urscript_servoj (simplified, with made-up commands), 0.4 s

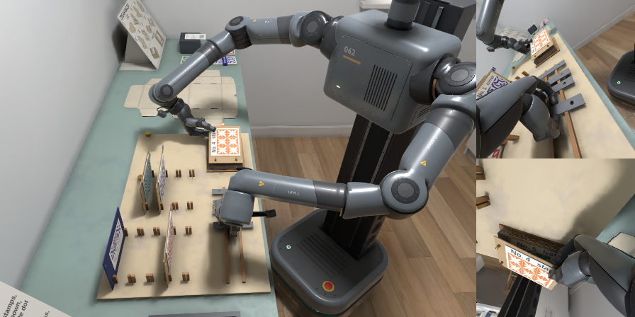R joints 27 75 -46 78 117 -102 59, 366 -393 76, -64 77 -9, -7 -17 -98, 0, tips 17 39 123, 24 54 125, 6 54 124, -14 43 56. L joints 54 23 -59 72 92 -68 -68, 536 -42 16, 0 0 -100, 38 92 0, 8, tips 17 -29 108, 25 -63 110, 6 -43 75, -13 -40 66. Torso joints 638. Base. Camera 924 459 814, -48 -59 -65, -80 60 3
right: servoj([0.4645, 1.3029, -0.8044, 1.3670, 2.0407, -1.7851, 1.0224])
right: rq_move(255)
right: set_thumb([0.017, 0.039, 0.123])
right: set_index([0.024, 0.054, 0.125])
right: set_middle([0.006, 0.054, 0.124])
right: set_ring([-0.014, 0.043, 0.056])
left: servoj([0.9352, 0.4024, -1.0380, 1.2600, 1.5984, -1.1907, -1.1818])
left: rq_move(235)
left: set_thumb([0.017, -0.029, 0.108])
left: set_index([0.025, -0.063, 0.110])
left: set_middle([0.006, -0.043, 0.075])
left: set_ring([-0.013, -0.040, 0.066])
set_torso([0.638])
set_base([0.000, 0.000, 0.0000])

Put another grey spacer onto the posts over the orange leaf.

right: servoj([0.4630, 1.2897, -0.8087, 1.3501, 2.0306, -1.7812, 1.0121])
right: set_thumb([0.022, 0.068, 0.110])
right: set_index([0.023, 0.036, 0.117])
right: set_middle([0.006, 0.043, 0.118])
right: set_ring([-0.013, 0.043, 0.057])
left: rq_move(255)
left: set_thumb([0.018, -0.034, 0.106])
left: set_index([0.025, -0.057, 0.107])
left: set_middle([0.006, -0.044, 0.071])
left: set_ring([-0.013, -0.040, 0.063])
set_base([0.000, 0.000, -0.0002])
